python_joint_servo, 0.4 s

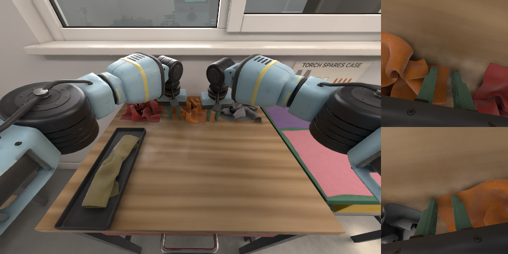R joints 132 11 -97 54 92 -82 39, 699 -96 795, 15 0 -99, -8 100 -1, 25. L joints 133 0 -103 36 99 -81 36, 719 72 795, 14 1 -99, 0 100 1, 25. Torso joints 242. Base. Head 0 42. Camera 246 0 1148, 74 0 -67, 0 -100 0
right.servo_j([2.306, 0.188, -1.690, 0.948, 1.604, -1.429, 0.676])
right.gripper.move(0.025)
left.servo_j([2.324, 0.002, -1.803, 0.636, 1.734, -1.417, 0.621])
left.gripper.move(0.025)
torso.move(0.242)
base.move(0.000, 0.000, 0.000)
head.move(-0.002, 0.733)

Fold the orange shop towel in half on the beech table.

right.servo_j([2.305, 0.192, -1.689, 0.948, 1.602, -1.428, 0.672])
right.gripper.move(0.012)
left.servo_j([2.322, 0.014, -1.802, 0.653, 1.731, -1.412, 0.625])
left.gripper.move(0.015)
